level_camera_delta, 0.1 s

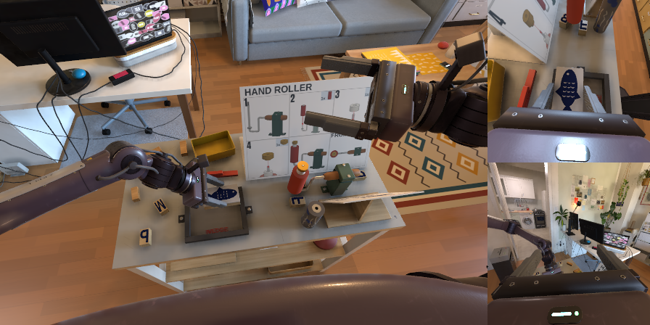R 122 243 300, -93 7 35, 34 -13 93, 110. L -68 623 308, 63 77 10, 16 0 -99, 57. Base. Head -8 56. Camera 692, 0 83 56, 100 0 0

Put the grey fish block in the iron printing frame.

R500500500 L497512500500503501490 B500500500
